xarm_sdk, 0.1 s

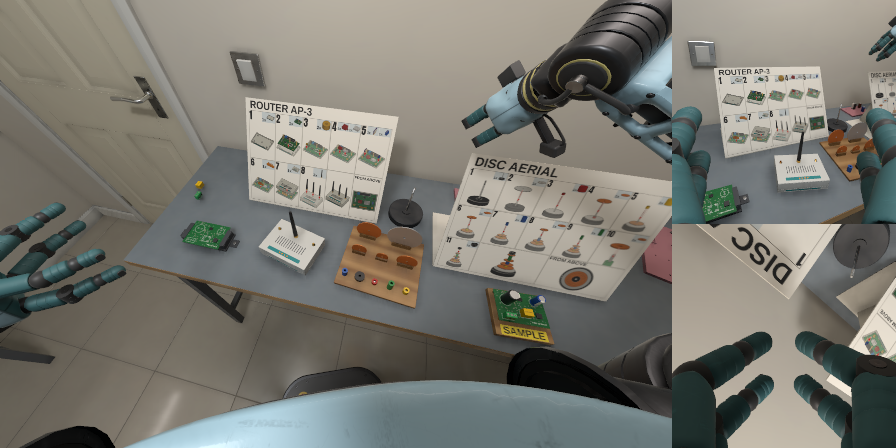R 496 -346 1193, 61 -16 -77, -21 91 -36, 15, tips 19 -16 131, 19 16 131, -19 15 131, -19 -16 131. L 339 303 1180, 71 -70 -7, -70 -71 7, 112, tips 19 66 131, 19 -66 131, -19 -66 131, -19 66 131. Base. Camera 124 -8 1458, 57 -8 -81, -14 -99 0
right.set_servo_cartesian([495.8, -346.2, 1193.0, -155.2, 31.6, -153.1])
right.set_gripper_position(117)
right.move_thumb(18.5, -15.8, 131.1)
right.move_index(18.6, 15.8, 131.1)
right.move_middle(-18.6, 15.4, 130.9)
right.move_ring(-18.6, -15.9, 131.1)
left.set_servo_cartesian([339.5, 302.6, 1180.5, 136.3, -84.3, -1.1])
left.set_gripper_position(850)
left.move_thumb(18.6, 66.1, 131.0)
left.move_index(18.6, -66.1, 131.0)
left.move_middle(-18.6, -66.1, 131.0)
left.move_ring(-18.6, 66.1, 131.0)
base.move(0.0, 0.0, 0.0)

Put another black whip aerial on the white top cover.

right.set_servo_cartesian([495.5, -346.1, 1193.1, -155.1, 31.6, -153.0])
right.move_thumb(18.5, -16.0, 131.2)
right.move_index(18.6, 16.1, 131.2)
right.move_middle(-18.6, 15.7, 130.8)
right.move_ring(-18.6, -16.5, 131.1)
left.set_servo_cartesian([339.2, 302.6, 1180.6, 136.5, -84.3, -1.2])
base.move(0.2, -43.0, -0.6)
